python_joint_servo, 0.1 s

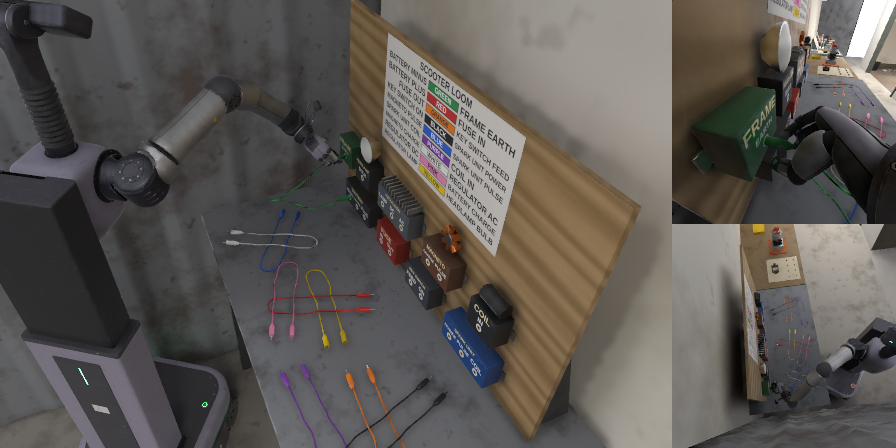R joints 120 24 -6 69 107 68 7, 507 -517 194, 35 -64 -68, -88 -48 0, 1, tips 12 30 90, 15 48 93, 5 38 53, -9 36 46. Torso joints 798. Base. Camera -785 -793 1062, 74 17 -65, 22 -98 0
arm.servo_j([2.100, 0.412, -0.109, 1.213, 1.871, 1.193, 0.116])
arm.gripper.move(0.001)
arm.move_thumb(0.012, 0.030, 0.090)
arm.move_index(0.015, 0.048, 0.093)
arm.move_middle(0.005, 0.038, 0.053)
arm.move_ring(-0.009, 0.036, 0.046)
torso.move(0.798)
base.move(0.000, 0.000, 0.000)

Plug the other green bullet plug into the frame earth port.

arm.servo_j([2.117, 0.413, -0.115, 1.238, 1.861, 1.185, 0.125])
arm.gripper.move(0.000)
arm.move_thumb(0.018, 0.053, 0.074)
arm.move_index(0.021, 0.023, 0.073)
arm.move_middle(0.005, 0.038, 0.052)
arm.move_ring(-0.008, 0.036, 0.047)
